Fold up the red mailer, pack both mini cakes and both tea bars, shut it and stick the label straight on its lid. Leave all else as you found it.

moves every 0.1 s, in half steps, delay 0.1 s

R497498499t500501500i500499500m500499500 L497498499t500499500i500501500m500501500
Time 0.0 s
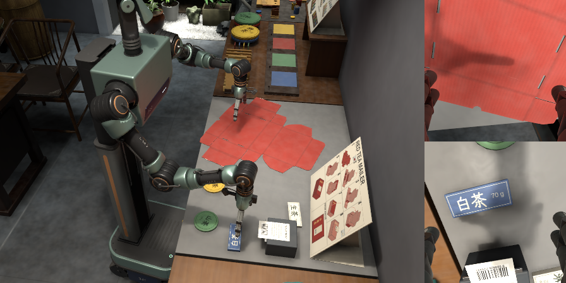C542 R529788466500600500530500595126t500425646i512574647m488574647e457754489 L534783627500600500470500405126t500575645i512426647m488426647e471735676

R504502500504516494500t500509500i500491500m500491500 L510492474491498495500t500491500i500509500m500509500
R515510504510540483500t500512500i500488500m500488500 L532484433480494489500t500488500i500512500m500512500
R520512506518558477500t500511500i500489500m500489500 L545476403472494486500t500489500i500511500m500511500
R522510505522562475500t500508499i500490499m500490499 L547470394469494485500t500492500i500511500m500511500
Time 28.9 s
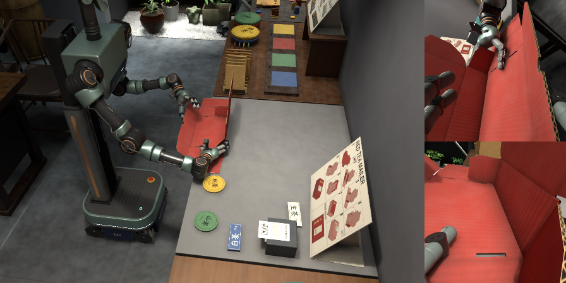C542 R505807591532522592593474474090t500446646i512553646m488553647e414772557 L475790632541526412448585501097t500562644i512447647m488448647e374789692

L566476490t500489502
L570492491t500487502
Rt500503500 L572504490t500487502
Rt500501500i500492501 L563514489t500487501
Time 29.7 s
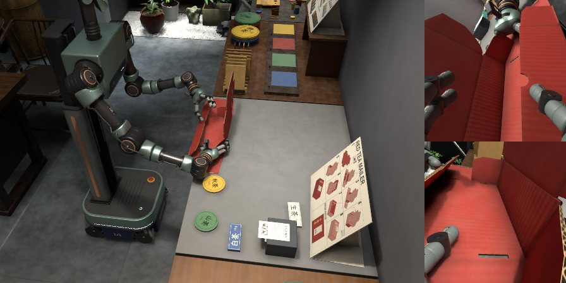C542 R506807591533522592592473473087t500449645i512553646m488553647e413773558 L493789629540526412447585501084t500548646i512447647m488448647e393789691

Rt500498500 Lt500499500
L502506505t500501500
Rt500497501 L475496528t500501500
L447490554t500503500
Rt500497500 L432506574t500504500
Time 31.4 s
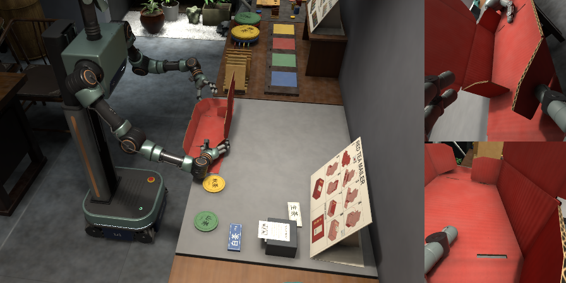C542 R506807591533522592593473473088t500447646i512552647m488553647e414773558 L497791662536534413442581508090t500554646i512447647m488447647e400782726

Ri500495500 L499488428t500499500
L481494434
L473500444
Rt500493499i500496500 L474506461
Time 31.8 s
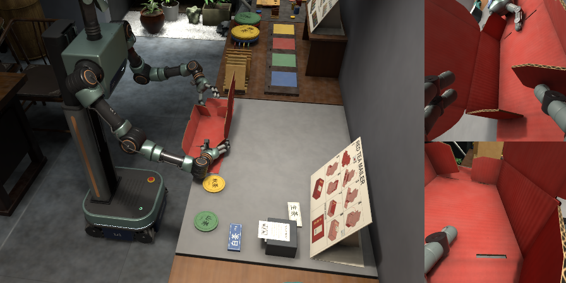C542 R506807591533522592593474473089t500447646i512552647m488553647e414773558 L496789649536534413442581508090t500554646i512447647m488447647e398787713

L484504479
L510502513t500500499
Rt500492499 L534500551t500501499
L528506586
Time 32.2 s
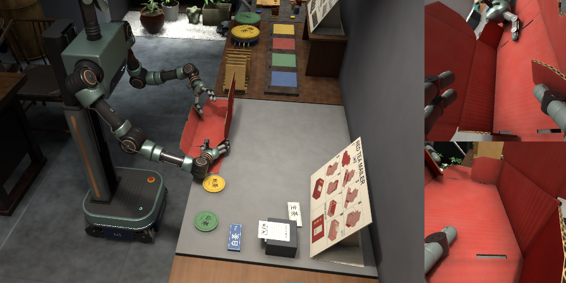C542 R506807591533522592593473473089t500447645i512552646m488553647e414773558 L495789648537534414442581508089t500553645i512447647m488447647e399786715

L498514608497498503500
Ri500496501 L454522613490492522500
Rt500493500 L419528604483484545500t500500501
L403540587475476566500
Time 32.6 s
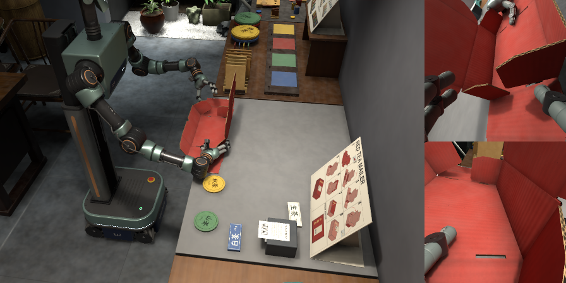C542 R506807591533522592593474473090t500446645i512553647m488553647e414773558 L487793672536535413430572500090t500554645i512447647m488447647e390775742

Rt500492500i500496500 L402554574467472578500
L409586565467472583500
L421614555471474577500
L449620534480482553500
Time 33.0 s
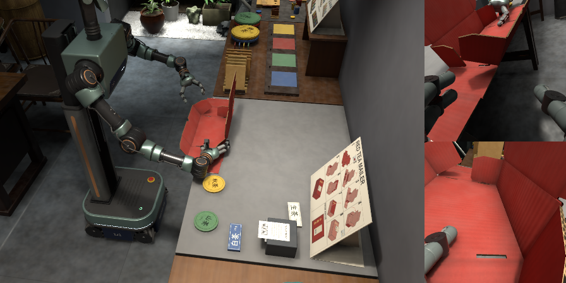C542 R506807591533522592593473473089t500447646i512553647m488553647e414772558 L470806685534534413407529475090t500554646i512447647m488447647e376763755

L472610517489490529500
L492568501
Rt500491500 L499528498500500504500
hold
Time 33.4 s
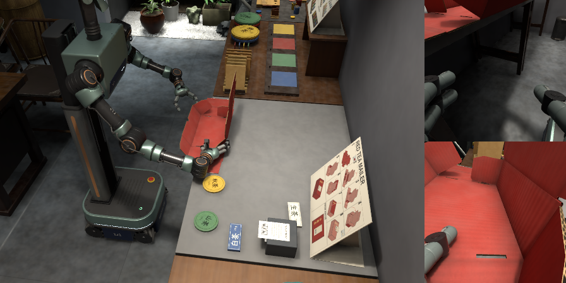C542 R506807591533522592593474473090t500447646i512553647m488553647e414772558 L464824688534533412406509467090t500554646i512447647m488447647e374770747

Rt500491499
hold
Rt500490499
L501500497
L501498497
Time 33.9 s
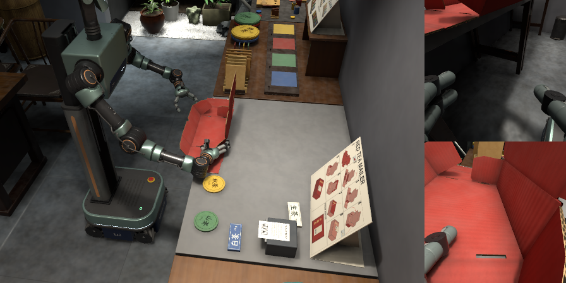C542 R506807591533522592593473473090t500446646i512553647m488553647e414772558 L464824688534534412406508467090t500554646i512447647m488447647e374770747

hold
Rt500490499
hold
hold
Ri500495501 L537500499500504500500
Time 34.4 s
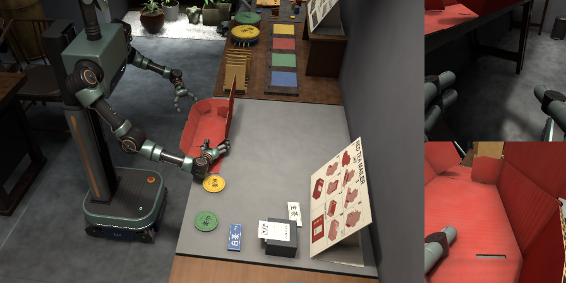C542 R506807591533522592593473473090t500446646i512553647m488553647e414772558 L464824688533534412406508467090t500554646i512447647m488447647e373770747

L572498499500508500500
L583496496
L568494496503504501500
L548486494502502499500
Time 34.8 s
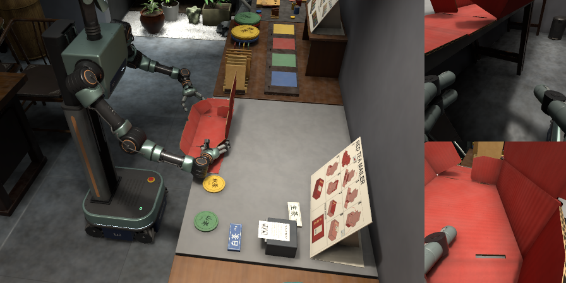C542 R506807591533522592593474473090t500446646i512553647m488553647e414772558 L478823687530534411405508471090t500554646i512447647m488447647e386776741

L532474494501502497500
L517458494503502492500
Ri500496500 L509446496507506486500
L505436496507508482500
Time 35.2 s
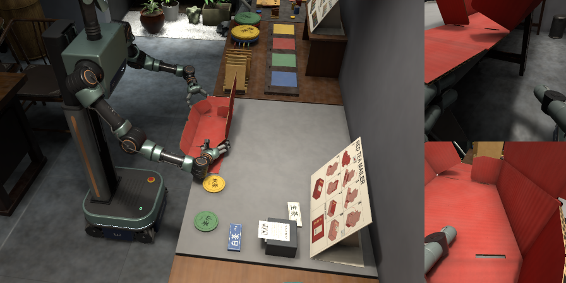C542 R506807591533522592593474473090t500446646i512553647m488553647e414772558 L482815687529535411405514474090t500554646i512447647m488447647e389774743

L504430494507508477500
L501430488506508475500
L497432479506510473500
L495436465505512472500
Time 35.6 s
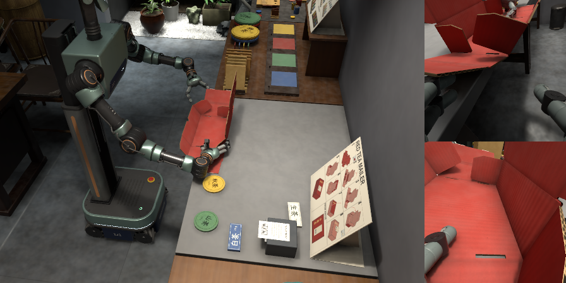C542 R506807591533522592593474473090t500446646i512553647m488553647e414772558 L482801685530534411407531481090t500554646i512447647m488447647e388768750

Rt500490498i500496500 L491442449504512470500
L489456437503510468500
L489470431502508471500
L489482422500506470500i500501500
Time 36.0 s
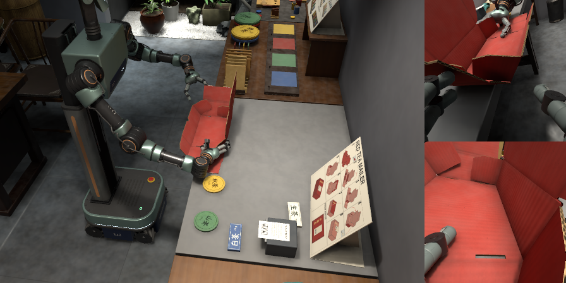C542 R506807591533522592593473473090t500446645i512553647m488553647e414772558 L479791673530530410415551489090t500554646i512446647m488447647e386770748

Ri500496500 L491490416500504471500
L494496422500502476500i500502500
Rt500490500 L504498435501502482500
L534502448501502487500i500502500
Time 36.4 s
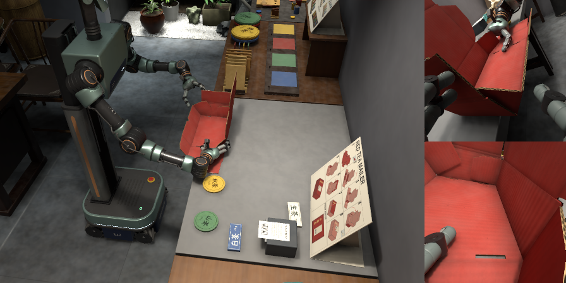C542 R506807591533522592592473473090t500446645i512553646m488553647e414773558 L478790658534525409425565490090t500554646i512447647m488447647e383781732

Rt500491500 L561506455503502492500
Rt500490499 L561508451511508504500i500502500
L545510443521514517500
L528512446531520530500t500499500
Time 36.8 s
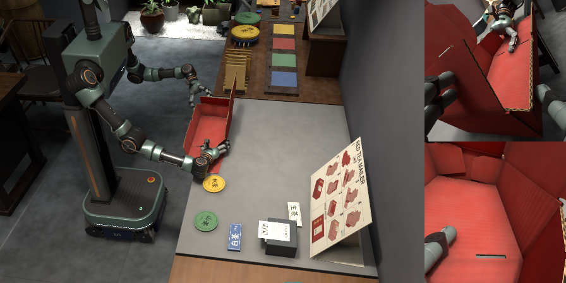C542 R506807591533522592593474473090t500446646i512553646m488553647e414772558 L488791648528531409424565498091t500555646i512448646m488446647e396787715

L521518458541520539500
L518528472551516541500t500498500i500499500m500502500
Ri500495500 L515540485556508532500t500497500
L505540506557510505500m500503500
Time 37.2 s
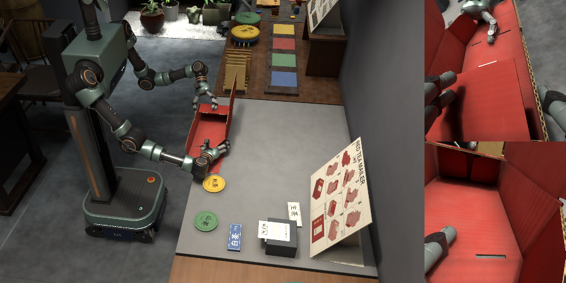C542 R506807591533522592593474473090t500446645i512553646m488553647e414772558 L491796642508562422412541524091t500555645i512448647m488446646e412785698

L497534528556518479500i500499500
L490526542547530464500
L488520542534538459500t500501500m500505501
L500516539527544457500t500501500m500507501
